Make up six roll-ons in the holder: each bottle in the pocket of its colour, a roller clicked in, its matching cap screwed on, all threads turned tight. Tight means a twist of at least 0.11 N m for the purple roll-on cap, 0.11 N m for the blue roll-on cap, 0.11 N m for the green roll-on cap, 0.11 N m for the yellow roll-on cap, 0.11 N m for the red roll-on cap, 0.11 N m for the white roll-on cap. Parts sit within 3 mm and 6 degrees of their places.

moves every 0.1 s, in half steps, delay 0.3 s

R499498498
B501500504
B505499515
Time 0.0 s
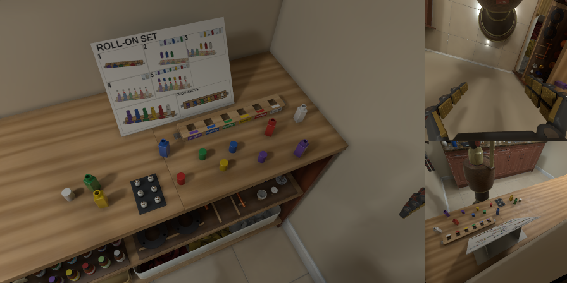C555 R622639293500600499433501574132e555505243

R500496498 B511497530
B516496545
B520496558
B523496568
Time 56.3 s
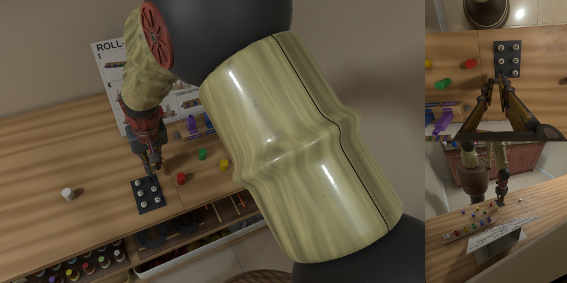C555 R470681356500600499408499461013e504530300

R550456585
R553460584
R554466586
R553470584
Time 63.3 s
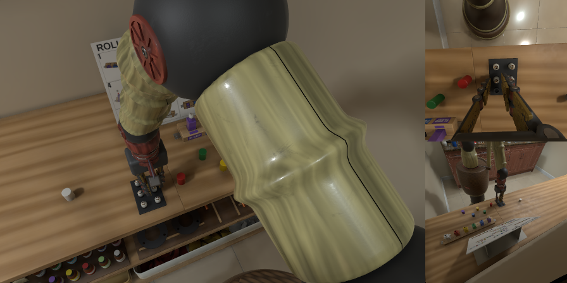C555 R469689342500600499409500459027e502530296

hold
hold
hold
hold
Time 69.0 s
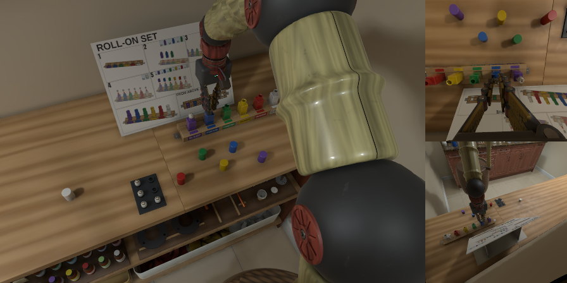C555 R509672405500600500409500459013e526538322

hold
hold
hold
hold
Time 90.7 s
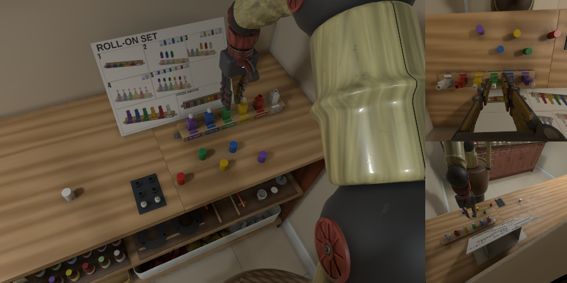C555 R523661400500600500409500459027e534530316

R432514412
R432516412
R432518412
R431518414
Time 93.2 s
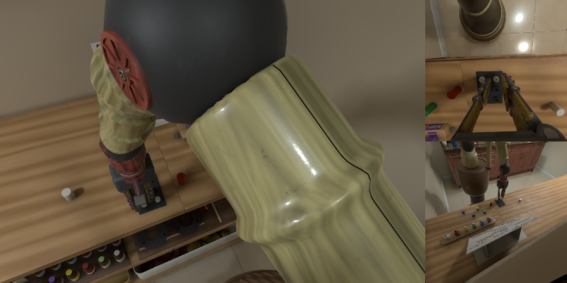C555 R464686330500600499409500459027e500527289

hold
R500498498
R500498498
hold
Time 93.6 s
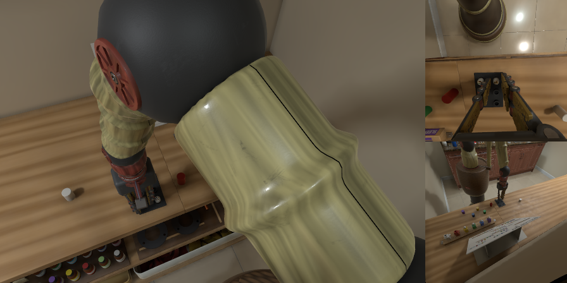C555 R464690330500600499409500459026e498530290

hold
hold
R501484496
R504470499
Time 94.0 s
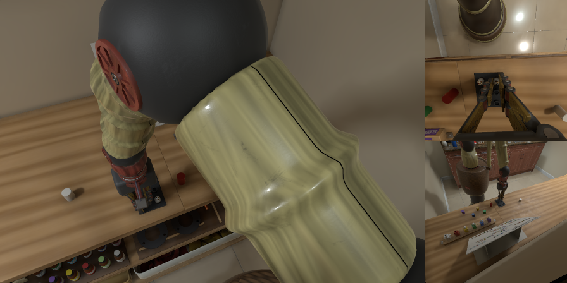C555 R464690330500600500409500459014e498530290

R519450515
R537440534
R556440556
R567452569
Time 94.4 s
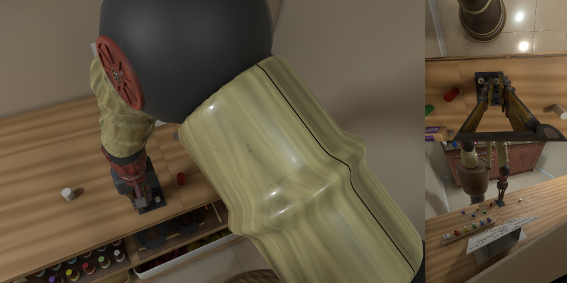C555 R464688330500600500409500459013e499528289

R573462577
R575468577
R576474575
R575478577
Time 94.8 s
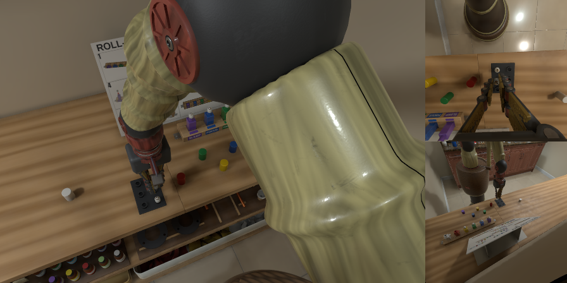C555 R472678339499600499409499459013e509522290

R577480578
R579482580
R579482580
R579484580
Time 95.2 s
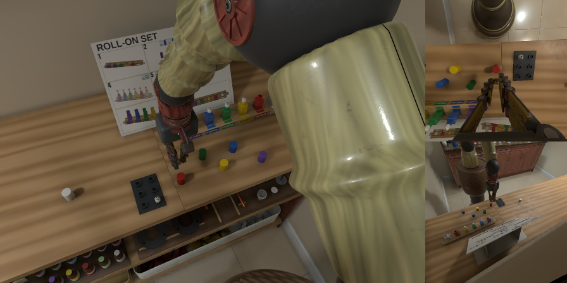C555 R489672357499600499409499459013e517522295

R577486578
R577486580
R577488578
R579488580
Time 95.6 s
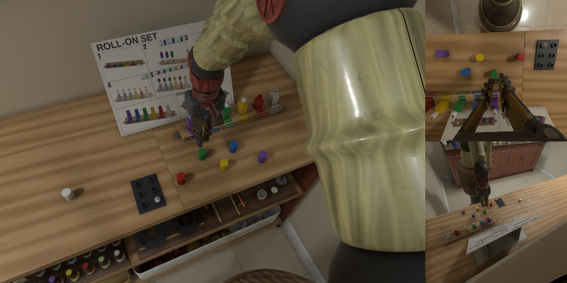C555 R505669374499600499409499459013e525524303

R579488580
R579488580
R577490578
R577490578
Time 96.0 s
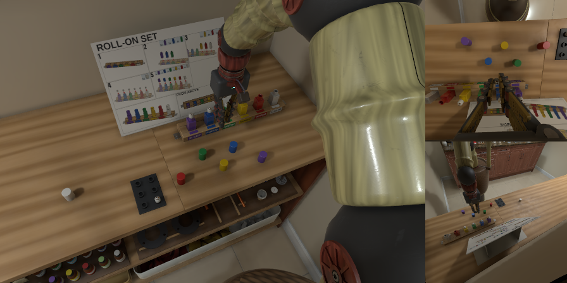C555 R519667388499600499409499459013e532528312

R577492578
R575496577
R567502567
R556508554
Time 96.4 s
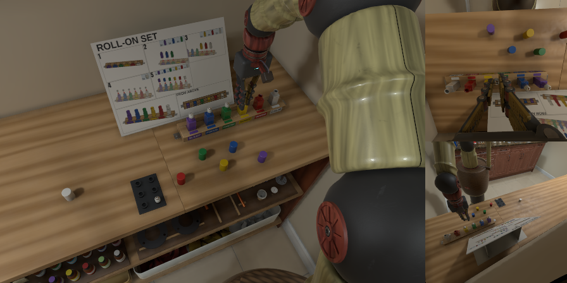C555 R537665407499600498409499459013e540535321

R533512531
R515516512
hold
hold
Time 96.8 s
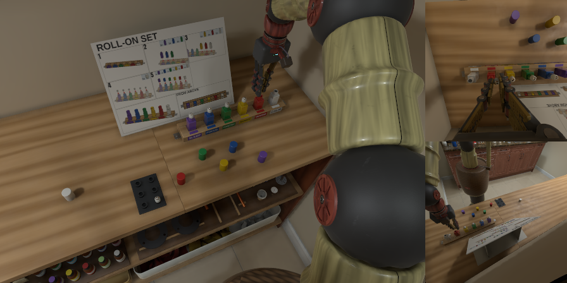C555 R550666421499600498409499459013e546545330

hold
R501498496
hold
hold
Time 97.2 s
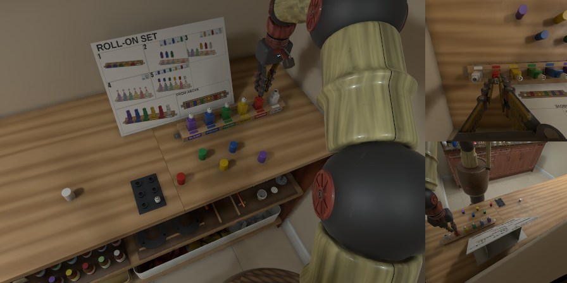C555 R553669424500600499409500459013e547547332

R500504498
R500510498
R500514498
R502512499
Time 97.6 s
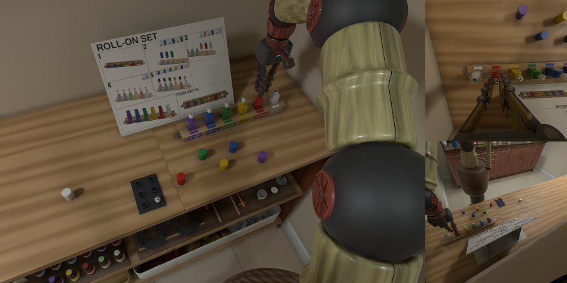C555 R553669424500600499409500459013e547547332

R503512497
R501512496
R501512496
R501516496
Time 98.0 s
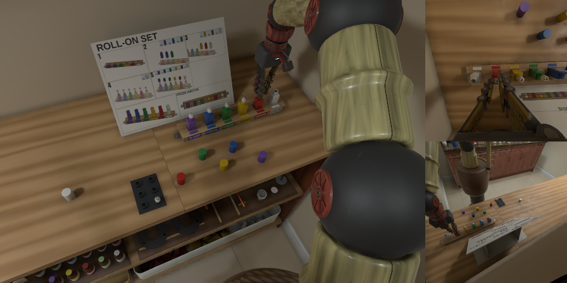C555 R553672424500600499409500459013e547549333

hold
hold
R501506494
R501500494
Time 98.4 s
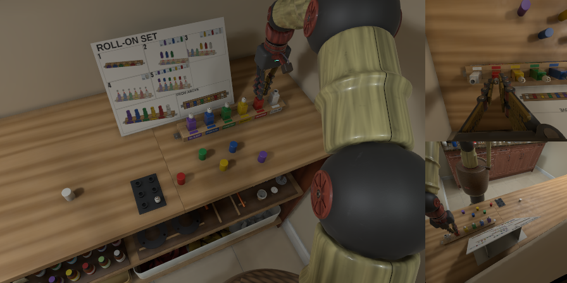C555 R553673424500600500409500459013e547550333

R501494494
R501490494
hold
R501490494
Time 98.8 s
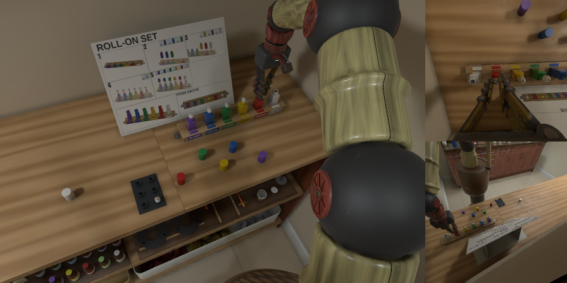C555 R553673424500600499409500459013e547550333

hold
hold
hold
R500500498
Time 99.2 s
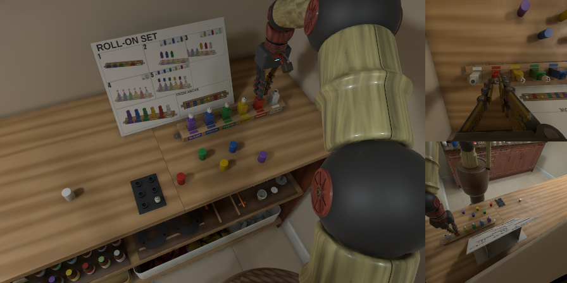C555 R553673424500600499409500459013e547549333

R501504496500500500514
hold
hold
hold
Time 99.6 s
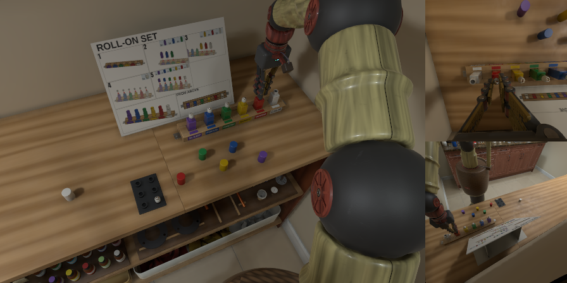C555 R553673424500600499409500459013e547549333

hold
hold
R500496498
hold
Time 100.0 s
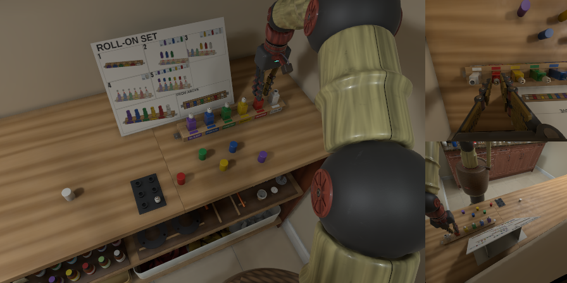C555 R553673424500600499409500459025e547550333

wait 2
R501482496
R498466493
R481448477
R464442454
R445450432
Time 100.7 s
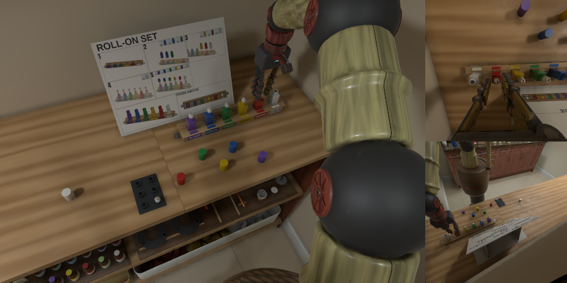C555 R553673424500600499409500459027e547549333

R434468419
R425486413
R426496411
R428504411
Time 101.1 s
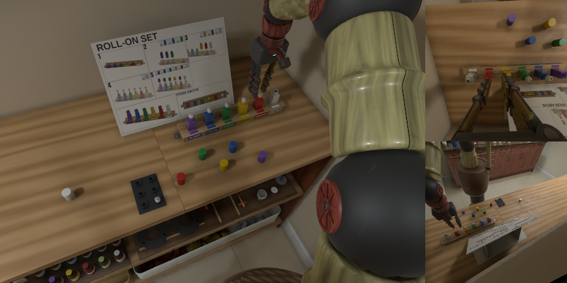C555 R546663416500600500409500459027e544538325

R428508411498498501500
R426512411
R425514413
R427516413
